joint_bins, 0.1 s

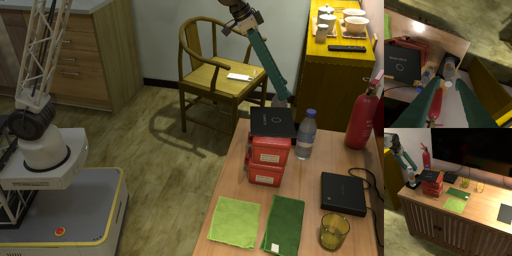R joints 3 23 87 0 40 0, 1079 -54 218, 50 -3 -87, 6 100 0, 65. Torso joints 185. Camera 783 -1151 843, -3 81 -59, 100 1 -4

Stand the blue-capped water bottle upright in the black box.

128 128 128 128 128 128 87 128
